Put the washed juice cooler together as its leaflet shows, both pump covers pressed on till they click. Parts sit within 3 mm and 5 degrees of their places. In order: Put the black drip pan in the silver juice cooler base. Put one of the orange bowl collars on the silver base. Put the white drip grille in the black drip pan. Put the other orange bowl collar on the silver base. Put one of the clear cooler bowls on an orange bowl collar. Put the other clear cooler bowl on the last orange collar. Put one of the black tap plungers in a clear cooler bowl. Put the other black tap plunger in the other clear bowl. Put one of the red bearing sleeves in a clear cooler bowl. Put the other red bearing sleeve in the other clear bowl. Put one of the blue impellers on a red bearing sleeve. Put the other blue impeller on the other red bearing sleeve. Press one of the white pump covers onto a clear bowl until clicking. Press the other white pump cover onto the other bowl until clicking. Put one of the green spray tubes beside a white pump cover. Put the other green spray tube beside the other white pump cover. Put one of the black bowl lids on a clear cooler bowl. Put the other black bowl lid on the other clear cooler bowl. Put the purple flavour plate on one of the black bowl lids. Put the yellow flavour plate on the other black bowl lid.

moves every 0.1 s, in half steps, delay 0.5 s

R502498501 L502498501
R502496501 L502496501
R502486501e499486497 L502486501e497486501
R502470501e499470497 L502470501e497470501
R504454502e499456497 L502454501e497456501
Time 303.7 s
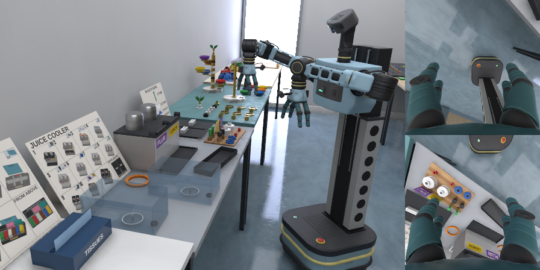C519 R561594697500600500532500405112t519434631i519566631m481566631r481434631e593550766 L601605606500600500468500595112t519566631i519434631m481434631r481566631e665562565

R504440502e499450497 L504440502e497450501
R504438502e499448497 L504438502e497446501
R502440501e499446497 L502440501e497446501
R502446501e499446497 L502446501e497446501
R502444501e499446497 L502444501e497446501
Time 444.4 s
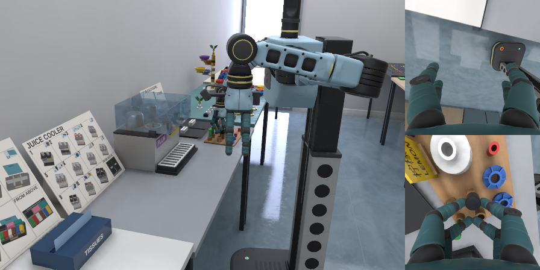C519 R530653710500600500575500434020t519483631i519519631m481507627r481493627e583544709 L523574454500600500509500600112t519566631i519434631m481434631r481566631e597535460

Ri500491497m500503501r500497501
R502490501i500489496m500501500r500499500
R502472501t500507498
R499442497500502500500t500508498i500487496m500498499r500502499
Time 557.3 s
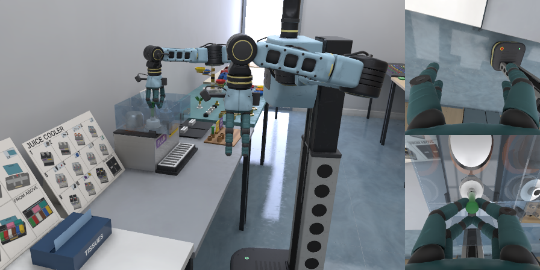C519 R453597626502600501529498596008t519487630i519511631m481504628r481493628e518548666 L523574454500600500509500600112t519566631i519434631m481434631r481566631e598535460

R502512501
R504510502
hold
hold
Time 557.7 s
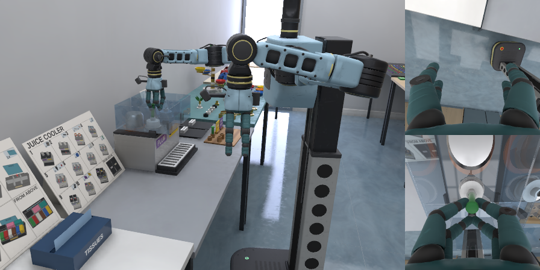C519 R453600626502600502529498596008t519487630i519511631m481504628r481493628e518549666 L523574454500600500509500600112t519566631i519434631m481434631r481566631e598535460

hold
Rt500510496i500482492m500489494r500511495
Rt500504499i500494498m500496499r500504499
Rt500499500i500501500m500501500r500499500
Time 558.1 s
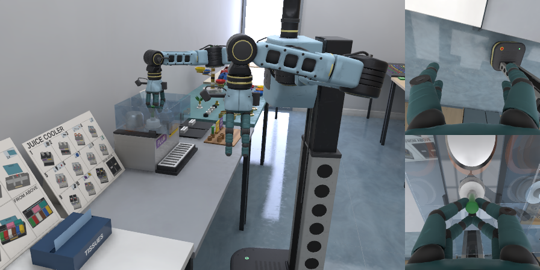C519 R453602626502600502529498596008t519487630i519511631m481504628r481493628e518550666 L523574454500600500509500600112t519566631i519434631m481434631r481566631e598535460

R501500503t500497500i500503500m500503500r500497500
Rt500495500i500505500m500505500r500495500
Rt500491500i500509499m500512501r500490501
Rt500494501i500507500m500512502r500490502
Rm500510502r500492502
Rm500506501r500495501
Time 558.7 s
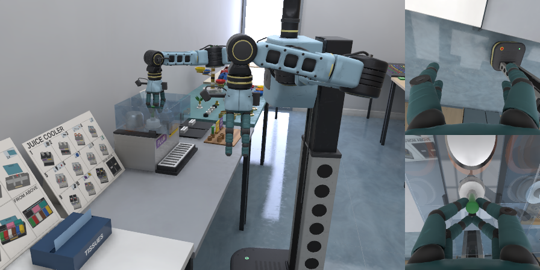C519 R453602626502600502529498596012t519486631i519513631m481506629r481492629e518550666 L523574454500600500509500600112t519566631i519434631m481434631r481566631e598535460

hold
hold
R504482502m500501500
R505462504t499499499i500502500m500502500r500498500
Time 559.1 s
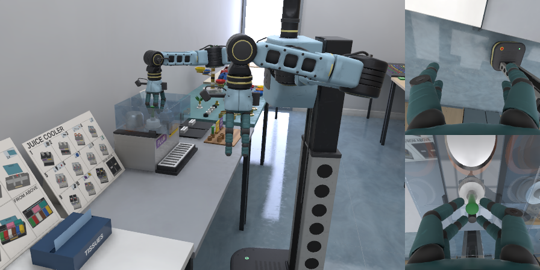C519 R453602626502600502529498596027t519478631i519521631m481517630r481483630e518550666 L523574454500600500509500600112t519566631i519434631m481434631r481566631e598535460

R512432512m500502500
R522416528t500499500i500501500
R547428559
R573452594
R591478617
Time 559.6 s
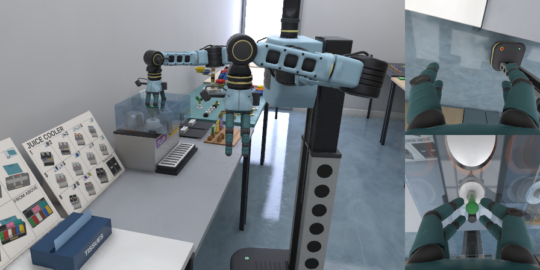C519 R453601626502600502529498596028t519478632i519522631m481521631r481479631e518549666 L523574454500600500509500600112t519566631i519434631m481434631r481566631e598535460

R598492625
R598498625
R599500623499498497500
R599500623
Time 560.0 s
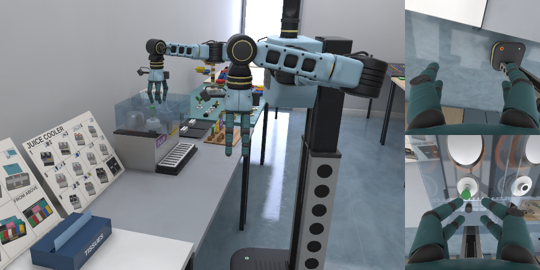C519 R457589630501600502529498596030t519477631i519523631m481523631r481477631e520545671 L523574453500600500509500600112t519566631i519434631m481434631r481566631e598535460

R599500623
R598504625499500497500
R596512622
R586544608
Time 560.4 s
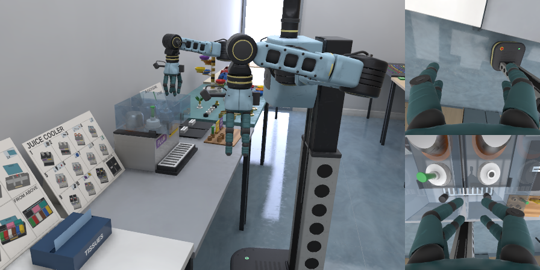C519 R472586651500600501529499596030t519477631i519523631m481523631r481477631e535545691 L523574454500600500509500600112t519566631i519434631m481434631r481566631e598535460

R577580595
R569606585
R564614580500500500500
R563616578
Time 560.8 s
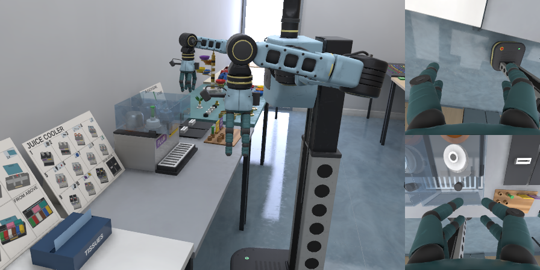C519 R489587672500600501528499596030t519477631i519523631m481523631r481477631e557543705 L523574454500600500509500600112t519566631i519434631m481434631r481566631e598535460

R563618578
R565618579
R563616578
R560610574
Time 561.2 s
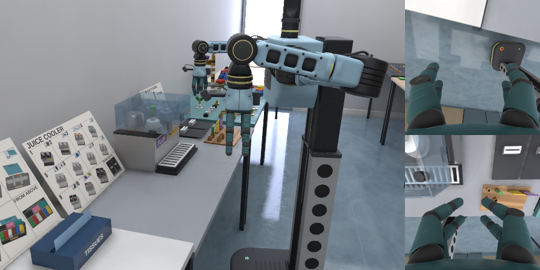C519 R502598689501600500528500596030t519477631i519523631m481523631r481477631e576541709 L523574454500600500509500600112t519566631i519434631m481434631r481566631e597535460

R555600567501500503500
R543578551
R530556536
R517530521
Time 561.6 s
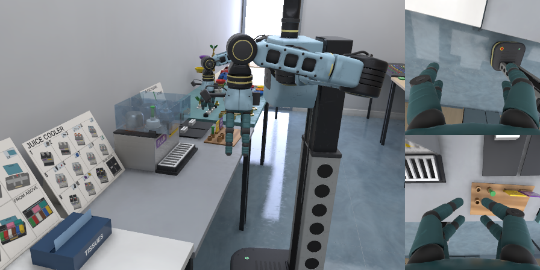C519 R513619703501600500528500596030t519477631i519523631m481523631r481477631e584539709 L523574454500600500509500600112t519566631i519434631m481434631r481566631e597535460

hold
R504502502
hold
hold
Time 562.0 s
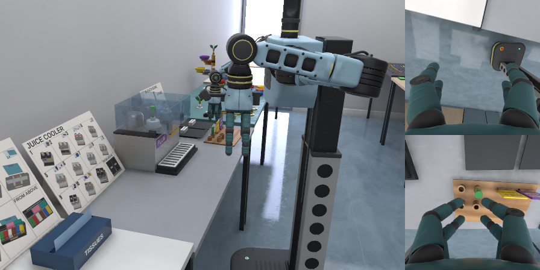C519 R522637715501600499528500596030t519477631i519523631m481523631r481477631e585539709 L523574454500600500509500600112t519566631i519434631m481434631r481566631e597535460

hold
hold
R499500497
hold
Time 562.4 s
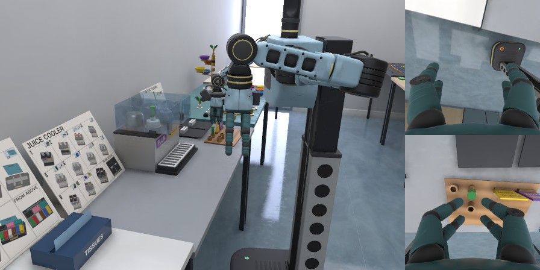C519 R524641718500600500528500596030t519477631i519523631m481523631r481477631e585540709 L523574454500600500509500600112t519566631i519434631m481434631r481566631e597535460

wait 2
R501512498
R501526498
R501544498
R501554498
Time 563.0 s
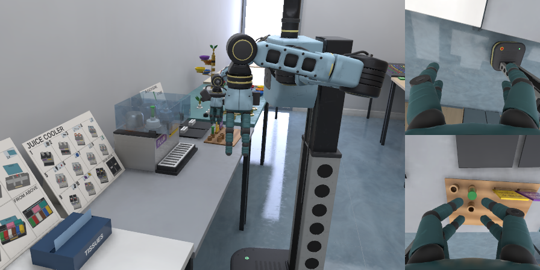C519 R524641717500600500528500596030t519477631i519523631m481523631r481477631e585540709 L523574454500600500509500600112t519566631i519434631m481434631r481566631e597535460

R501554498
R501544498
R503528499
hold
R502502501
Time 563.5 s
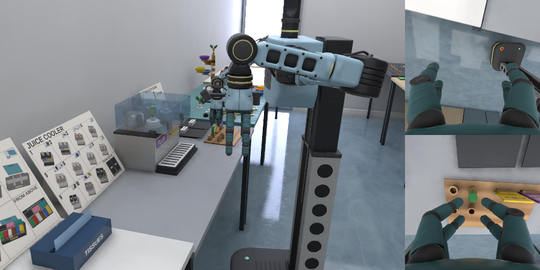C519 R524645717500600500528500596030t519477631i519523631m481523631r481477631e583542709 L523574454500600500509500600112t519566631i519434631m481434631r481566631e597535460

Rt500506500i500495500m500496500r500505500
hold
Rt500506500i500495500m500496500
Rt500506500i500495500m500496500r500505500
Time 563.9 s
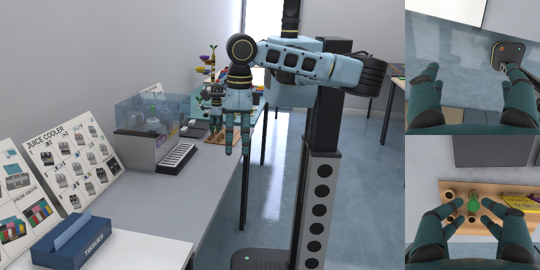C519 R524653717500600500528500596030t519477631i519523631m481523631r481477631e579546709 L523574454500600500509500600112t519566631i519434631m481434631r481566631e597535460

Rt500506500i500495500m500496500r500505500
Rt500506500i500495500m500496500
Ri500495500m500496500r500505500
Rt500500499i500499499m500496500r500504500
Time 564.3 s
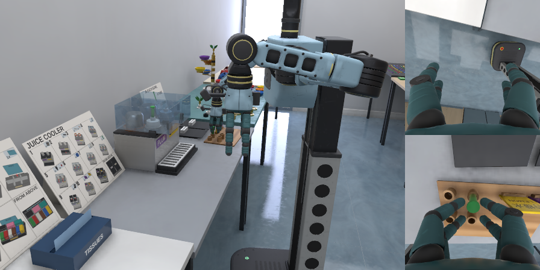C519 R524654717500600500528500596023t519481631i519520631m481520631r481480631e579546709 L523574454500600500509500600112t519566631i519434631m481434631r481566631e597535460

Ri500500499m500496500
Rt500505498i500493498m500497499r500503499
Rt500511496i500485494m500490495r500511495
Rt500516494i500477490m500483491r500518491
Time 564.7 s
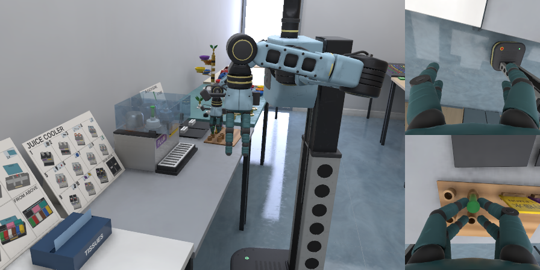C519 R524654717500600500528500596012t519488632i519515631m481516631r481485631e579546709 L523574454500600500509500600112t519566631i519434631m481434631r481566631e597535460

Rt500516493i500475488m500483491r500517490
Rm500486493r500514492
Rt500514494i500477489m500487494r500512493
Rm500488494r500512494
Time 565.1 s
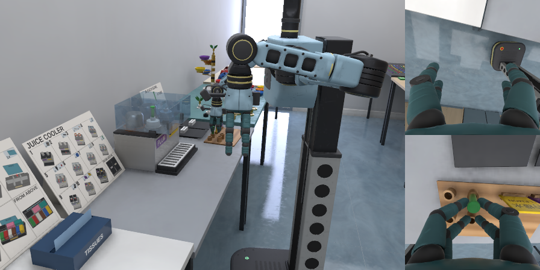C519 R524654717500600500528500596012t519488631i519515631m481512631r481489631e579546709 L523574454500600500509500600112t519566631i519434631m481434631r481566631e597535460

hold
Rt500513494i500478490m500489494r500511494
Rm500489495
Rt500512495i500479491m500490495r500510495
R500496500
R500482500i500480491
